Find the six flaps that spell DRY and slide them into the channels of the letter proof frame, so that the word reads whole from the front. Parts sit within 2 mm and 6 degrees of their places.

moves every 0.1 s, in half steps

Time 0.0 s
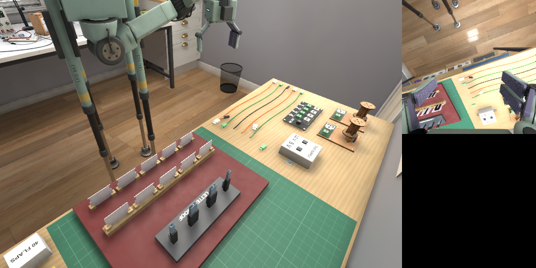C541 R518563434500600500589500546120e483543506

hold
B505500500
B518500500
B534500500
B543500500
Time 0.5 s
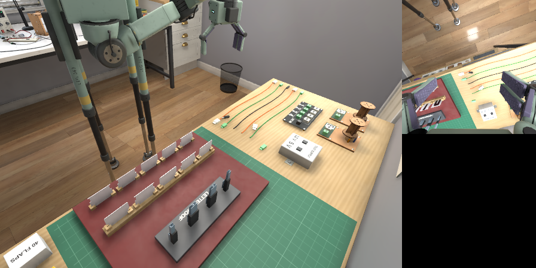C541 R523562425500600500589500546120e486543499

B541500500
B530500500
B512500500
hold
hold
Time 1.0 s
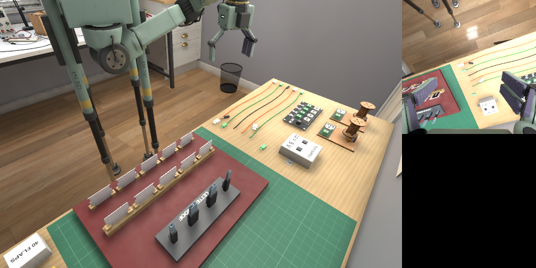C541 R528562416500600500589500546120e493543488

hold
hold
hold
hold
R493502490500490500460e489480501
R480504476500480500460e481460499
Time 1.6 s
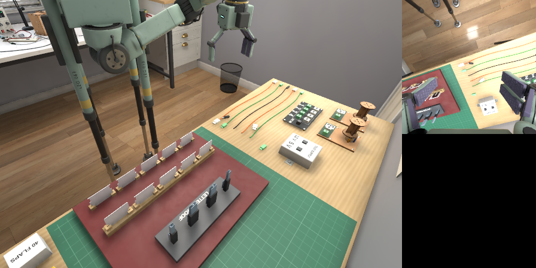C541 R527563415500600500587500549119e491541488

R465508455500468500460e493470488
R450512436500458500460e514490472
R436516419500454500460e526498459
R426518406500452500460e531498447
R424518405498452501460e535500434
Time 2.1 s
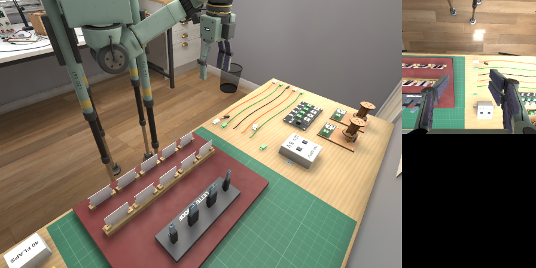C541 R513566397500600501563499578078e495536479

R423518403498452501460e537504425
R424518405498452501460e530496420
R422518401498452501460e523488412
R423518403498452501465e517486409
R424518405498452501500e514492404
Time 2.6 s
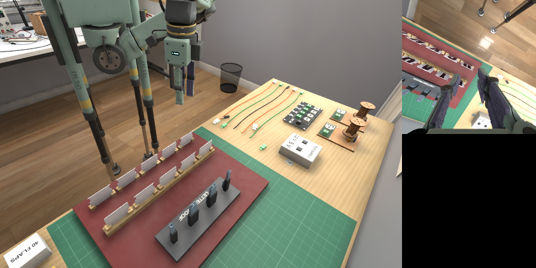C541 R491571370500600501521499598032e502534456

R425518407498452501500e508496398
R426518406498454501500e504500393
R425518404498452501500e498502390
R427518407497452499500e493508390
R438524422497452499500
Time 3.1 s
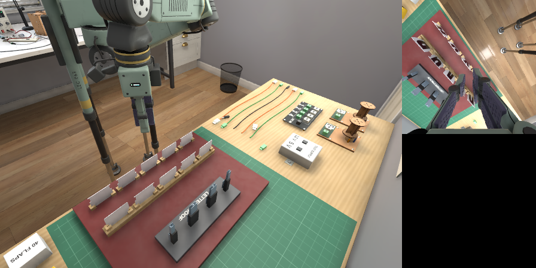C541 R471576344500600501476499597016e503534426

R450532436498452501500e488510427
R463546447498452501500e495526441
R472562461498452501500e500528457
R483568477497454499500e502518478
R493562490497460499500e503512494
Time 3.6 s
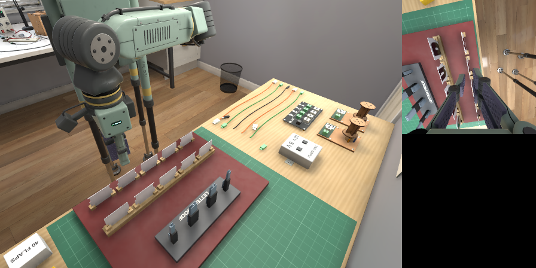C541 R461590331500600501437500577016e501538411

R499548498498472501500e504510500
R502528499498486501500
R501512502500494500500
R500504500
hold
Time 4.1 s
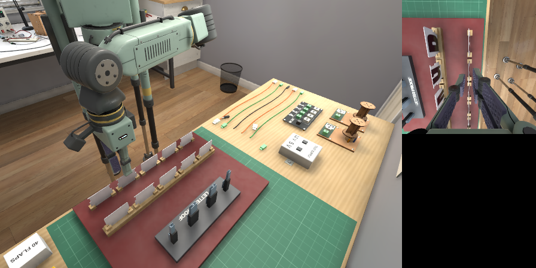C541 R460598331500600500426500567016e502540411

hold
R499516503
R497532504
R499532503
R500520500
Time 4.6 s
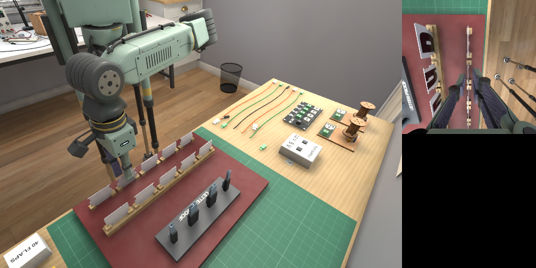C541 R460603331500600500426500567016e502542411

R500510500
hold
hold
R500500500500500500484
hold
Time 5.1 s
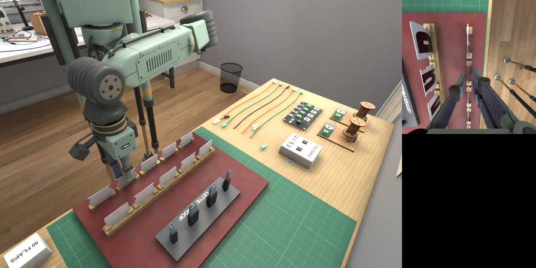C541 R460604331500600500426500568013e503543411

hold
hold
hold
hold
hold
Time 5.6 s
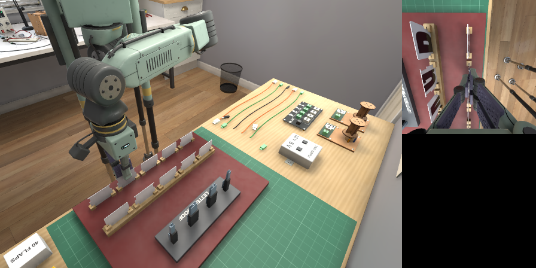C541 R460604331500600500426500568000e503543411

hold
R500498500
R500488500
R500474500
R502452499
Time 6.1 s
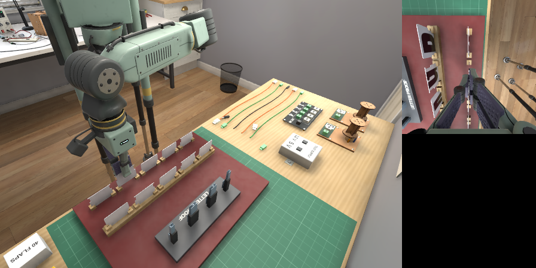C541 R460600331500600500426500567000e502542411

R509436500e489470508
R527436499
R545452499
R569474497
R589492497
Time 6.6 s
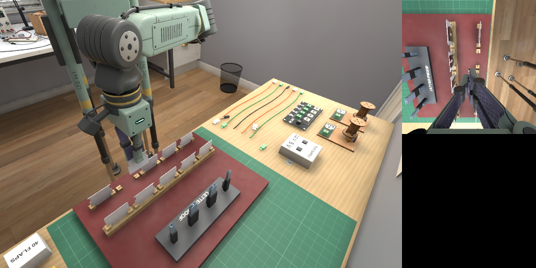C541 R473587331500600500426500568000e502537415

R598500497e512510523
R603500497e510508519
R603500497e509512513
R603504497e507514508
R602506491e504516500
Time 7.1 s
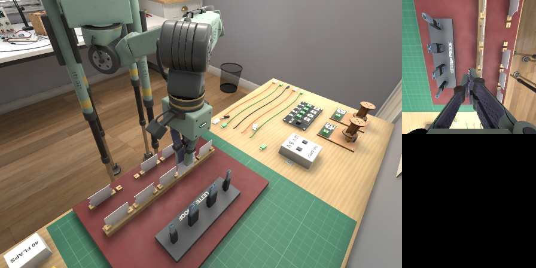C541 R501588330499600500426499567000e504541419

R594510485e502516487
R576516477
R554522473
R532518476
R517514482
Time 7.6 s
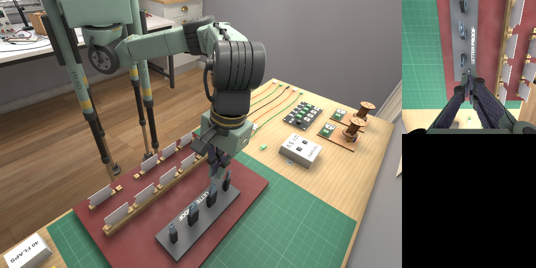C541 R517592325499600501426499568000e504546413

R506506490
hold
hold
hold
hold
R500504500
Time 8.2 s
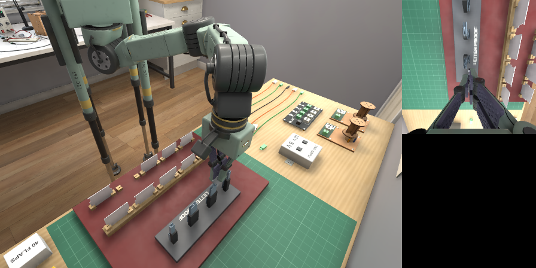C541 R517593324500600500426500568000e504547412

R501508497
R501510497
R500510500
R500510500
R500512500
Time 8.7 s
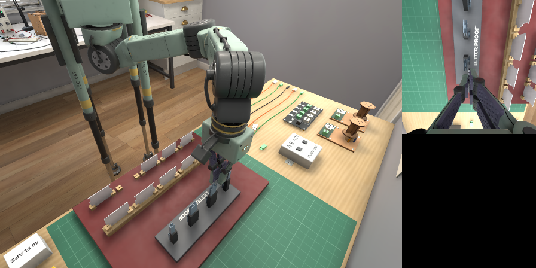C541 R517595324500600500426500568000e505548412

R500512500
R500512500
R500512500
R500512500
R500512500
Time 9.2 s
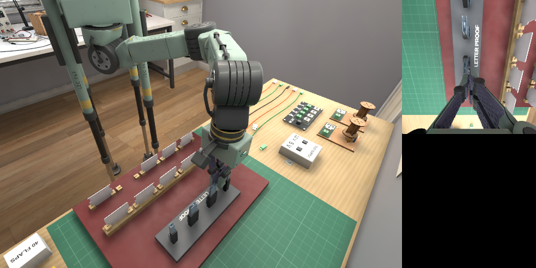C541 R517599323500600500426500567000e505550412

R500510500
R500510500e500498504
R500512500
R500508500
hold
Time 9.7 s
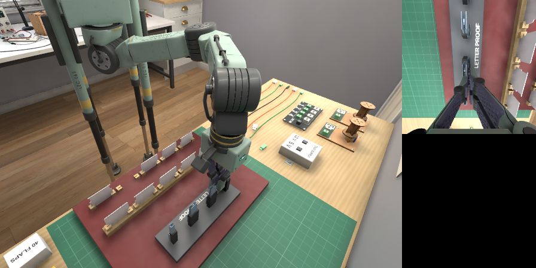C541 R517601324500600500426500568000e506550412

hold
R500500500500500500510
hold
hold
hold
R500498500
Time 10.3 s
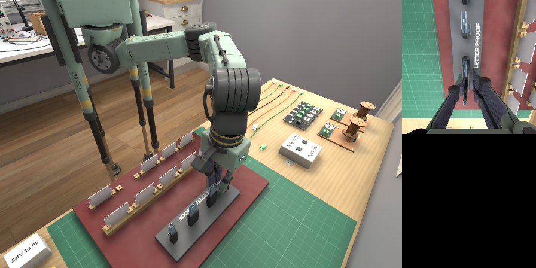C541 R517601324500600500426500568016e506550412

R500488500
R501472502
R498450505
R492438515
R482456542e502470542
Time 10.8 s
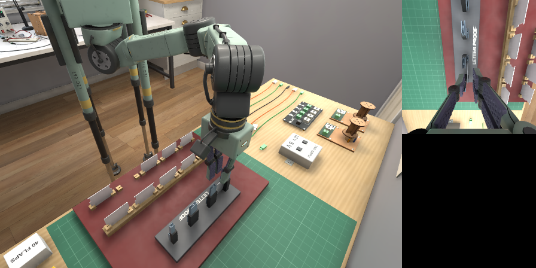C541 R517591325500600500426500568016e505546413

R470478566e511478571
R462494586e514488590
R456502596e512492598
R455506602e507494601
R456508599e501498599
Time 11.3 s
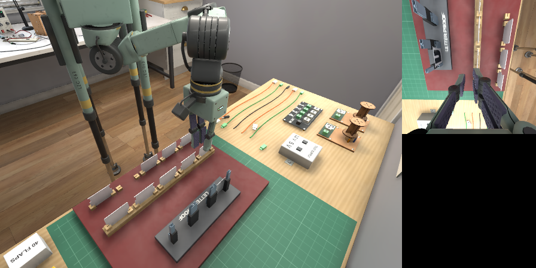C541 R506589348501600499426501568016e507542438

R456510599e496500598
R457512593e493504588
R465526571e496514568
R476540545e499518544
R487540523
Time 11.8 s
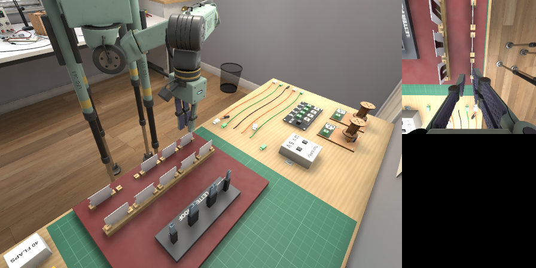C541 R496595369501600500426501568016e506544458

R494528510501500502500
R498514501
hold
hold
hold
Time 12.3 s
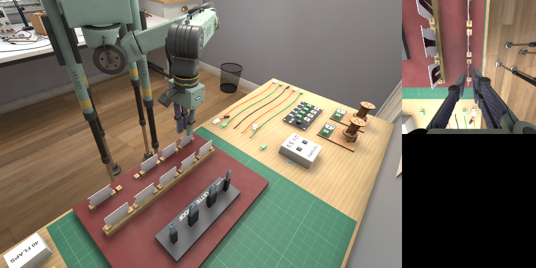C541 R496599370500600500426500568016e506546460

R500514500
R500528500
R500526500
R500518500
hold
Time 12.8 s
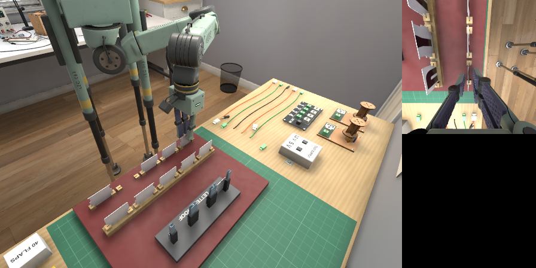C541 R496604370500600500426500568016e507548460

R500502500
R500500500500500500484
hold
hold
hold
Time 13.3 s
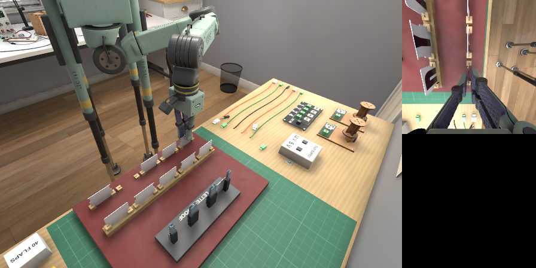C541 R496604370500600500426500568003e507548460

hold
hold
hold
hold
R500498500
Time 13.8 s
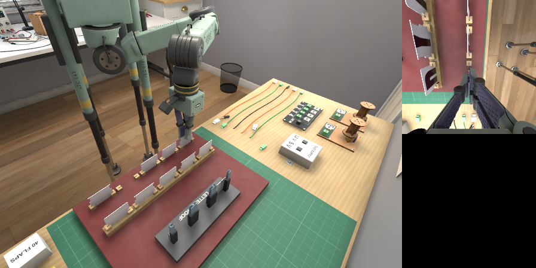C541 R496604370500600500426500568000e507548460

R500488500
R500474500
R501452497
R501436493e492468489
R502440474e494466472
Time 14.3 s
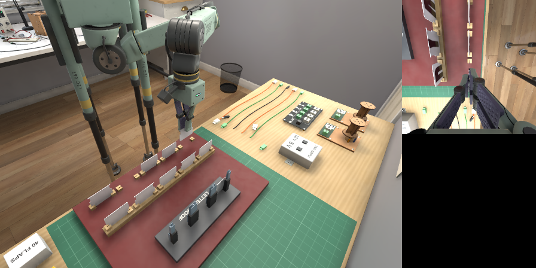C541 R496594369500600500426500568000e506544459

R504454452e498472451
R506474426
R506492410
R508500400
R508502398
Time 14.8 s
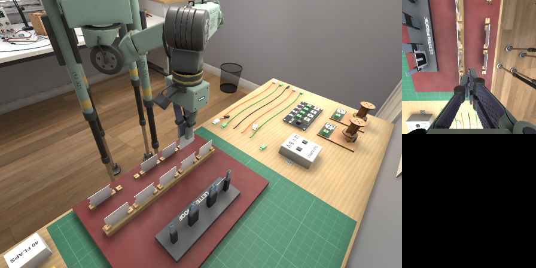C541 R498587349499600501426499568000e507540437

R508502393e490500401
R510502392e483500400
R514506395e479508402
R519512405e478516412
R527518424e481518431
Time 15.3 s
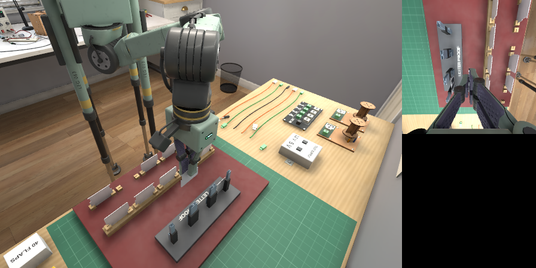C541 R501588321499600501426499568000e502542409

R531522447e486518453
R527520470
R520514482
R510508493
hold
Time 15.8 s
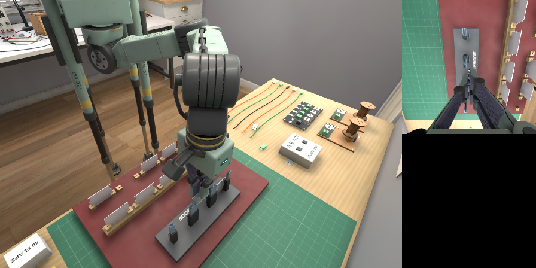C541 R507592313500600500426500568000e500545401

hold
hold
hold
R502504499
R504506498
R502510499
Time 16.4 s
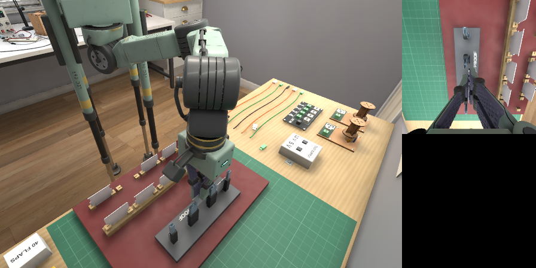C541 R507593312500600500426500568000e500546401

R500512500
R500512500
R500510500
R500510500
R500510500
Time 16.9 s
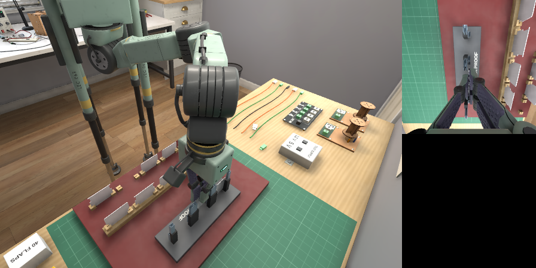C541 R507596312500600500426500568000e500548402

R500512500
R500512500
R500512500
R500512500
R500512500
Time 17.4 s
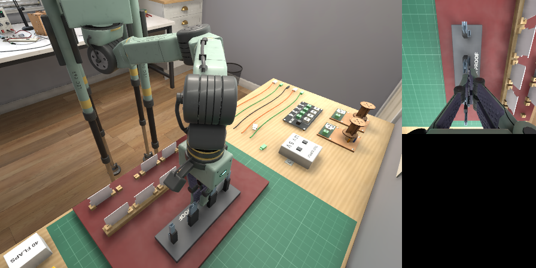C541 R507599312500600500426500568000e501549402

R500510500
R500508500
hold
hold
R500502500500500500510
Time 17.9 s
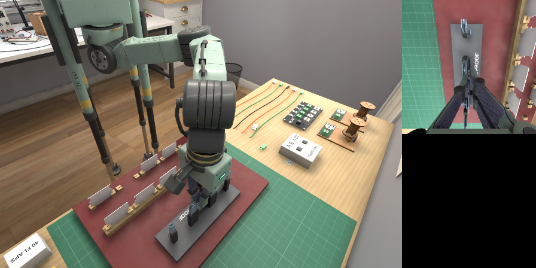C541 R507601312500600500426500568000e501550402

hold
hold
hold
hold
hold
R500492500
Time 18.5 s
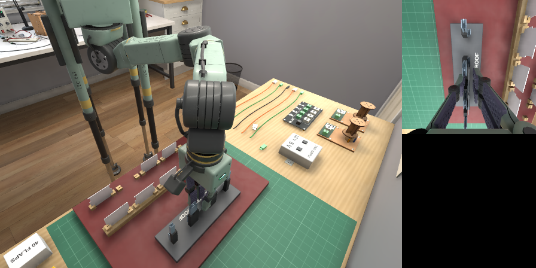C541 R507601312500600500426500568016e501550402

R500482500
R498468501e493478499
R496450505
R483446518
R465456537
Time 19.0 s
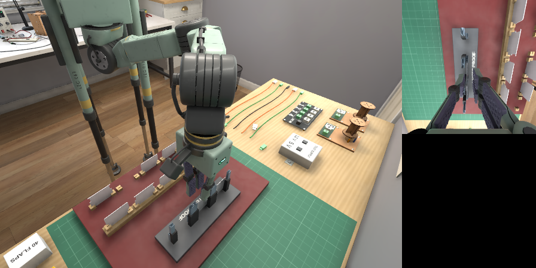C541 R505591314500600500426500568016e500545403

R464474556
R475492575e520482575
R487506586e522488588
R495510591e522496591
R497516579e517504577
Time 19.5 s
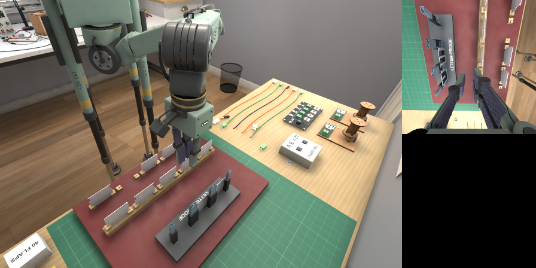C541 R499589334501600499426501568016e505541424

R497526561e513510561
R497528540e509512538
R497522520e505510518
R498516508e503506505
hold
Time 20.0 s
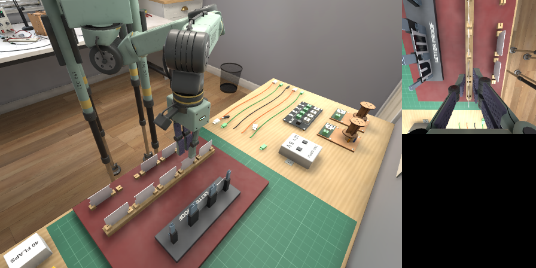C541 R498595344500600500426500568016e507543434

hold
hold
R500516500
R500528500
R500526500
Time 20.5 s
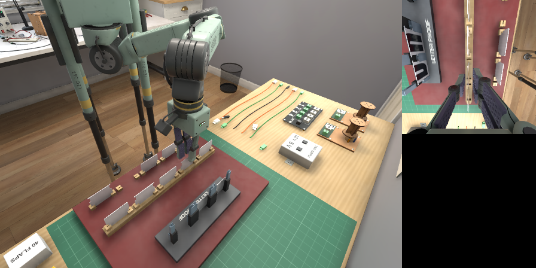C541 R498599344500600500426500568016e508545434

R500516500
R500510500
hold
hold
R500498500500500500484
hold
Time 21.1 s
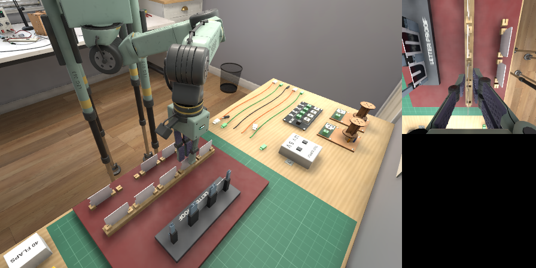C541 R498600344500600500426500568016e508546434

hold
hold
hold
hold
hold
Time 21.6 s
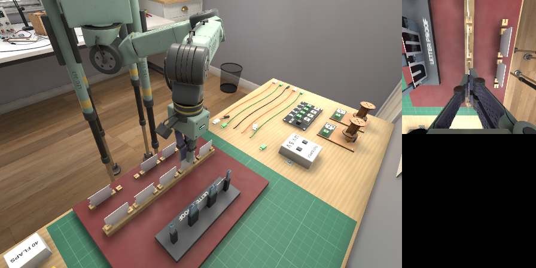C541 R498600344500600500426500568000e508546434

hold
hold
R500490500
R500476500
R499454498
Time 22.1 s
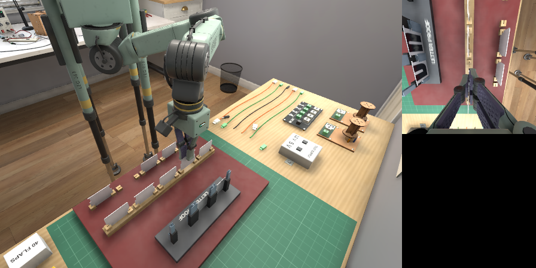C541 R498598344500600500426500568000e508545434

R498440492e488470491
R493446474e485470472
R488464452e487482450
R484484429e484492429
R480498413e480500413
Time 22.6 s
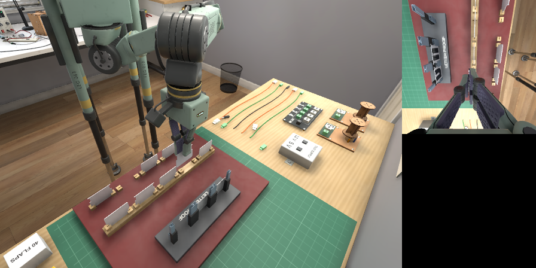C541 R496586334500600500426499568000e504539423

R476504404e475506407
R476506401e470508407
R486510407e467510413
R498516417
R511522433
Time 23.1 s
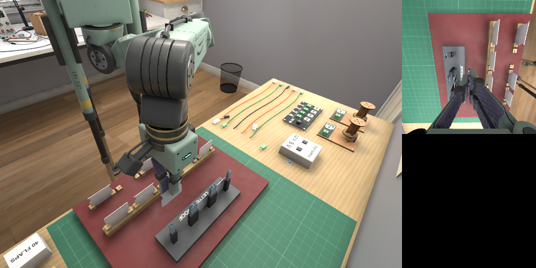C541 R492588309499600501426499568000e496542397

R523524449
R523520472
R517512486
R510506493
hold
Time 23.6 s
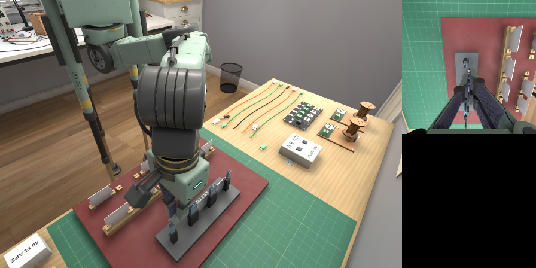C541 R496592301500600500426500568000e493546390

hold
hold
hold
R502504499
R502508499
R502510499
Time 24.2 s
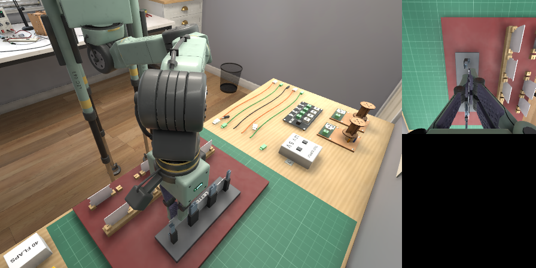C541 R497593301500600500426500568000e493546390

R500510500
R500510500
R500512500
R500512500
R500510500
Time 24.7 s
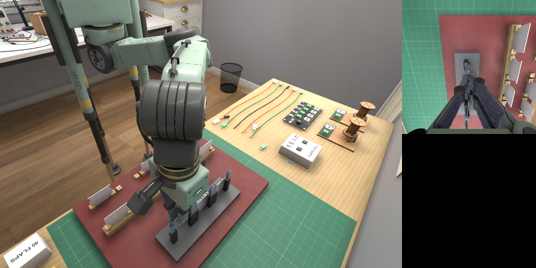C541 R497596301500600500426500568000e494548390

R500510500
R500512500
R500512500
R500512500
R500512500
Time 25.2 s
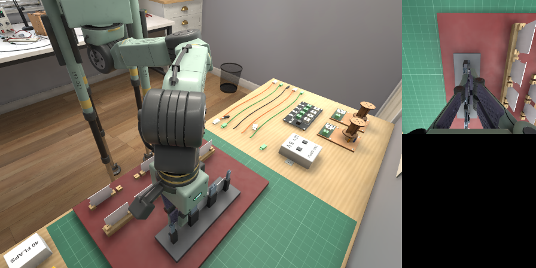C541 R497599301500600500426500568000e495550390

R500512500e501498506
R500508500
hold
hold
R500502500500500500510
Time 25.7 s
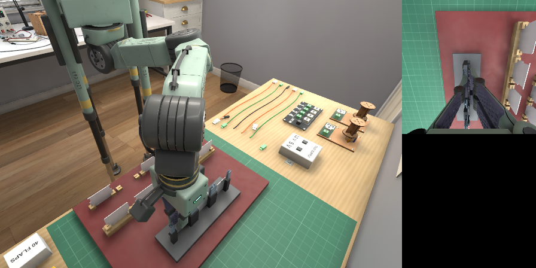C541 R497601301500600500426500568000e495549391

hold
hold
hold
hold
hold
R500492500
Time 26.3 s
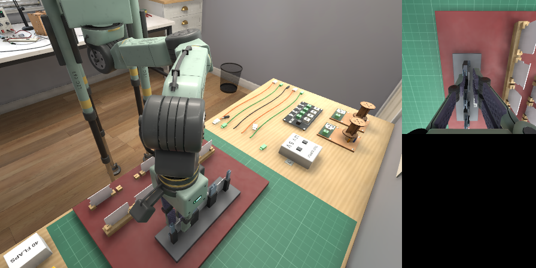C541 R497601301500600500426500568016e495549391

R500480500
R497462504
R491446509
R480444522
R468458542e512468539
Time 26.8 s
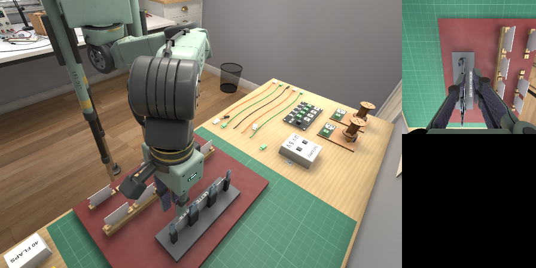C541 R493589304500600500426500568016e494545392

R477476562e525472559
R503492578e534484575
R528502585e537494585
R541506594e536500592
R544506594e531502595
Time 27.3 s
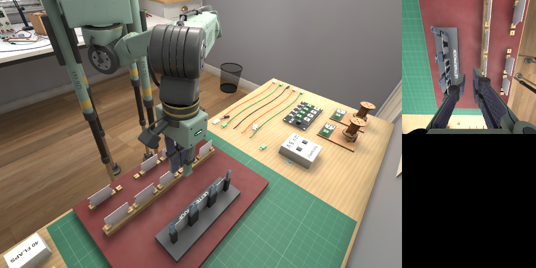C541 R498588327501600499426501568016e503540414

R546508598e525504598
R545508596e519504594
R545508596e513506595
R539512588e508510587
R528520569e506514565
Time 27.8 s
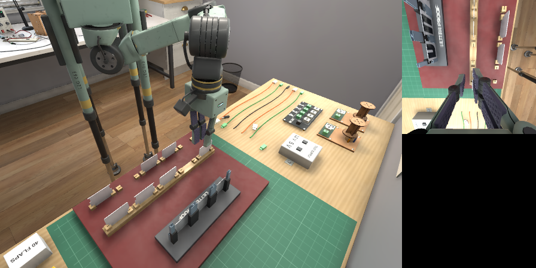C541 R508590352500600499426501568016e507542440

R518526547e504514546
R508524523e502510521
R500516509
hold
hold
hold
